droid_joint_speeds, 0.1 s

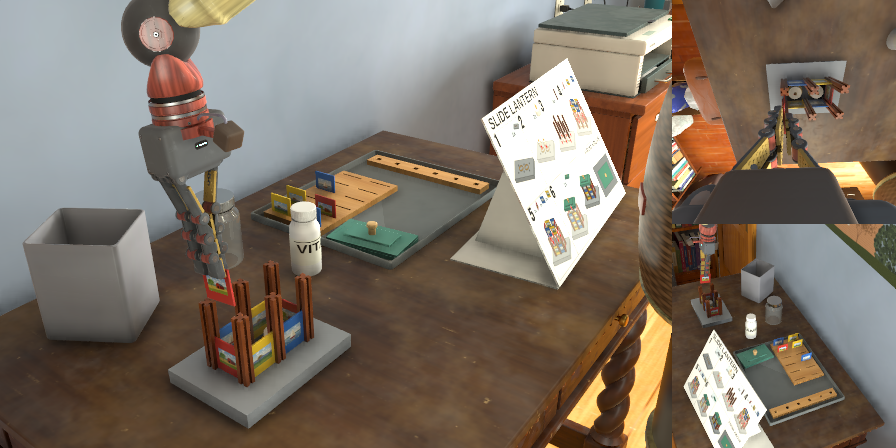R joints -25 62 15 45 6 63 45, 725 358 198, -12 4 -99, -37 -93 1, 2. Torso joints 399. Base. Camera 350 1041 629, 27 -85 -45, -96 -28 -3

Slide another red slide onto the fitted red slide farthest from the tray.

[0.00, 0.00, 0.00, 0.00, 0.00, 0.00, 0.00, 1.00, 0.000, 0.000, 0.000, 0.00]
